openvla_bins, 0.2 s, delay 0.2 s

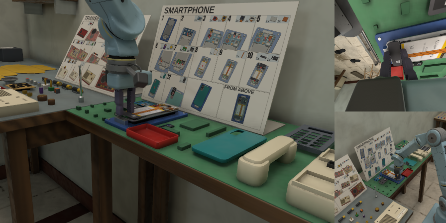R -107 -5 664, -4 96 27, 69 -17 70, 21. Camera 222, 4 -96 -28

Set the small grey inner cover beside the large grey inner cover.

128 123 127 128 128 128 45
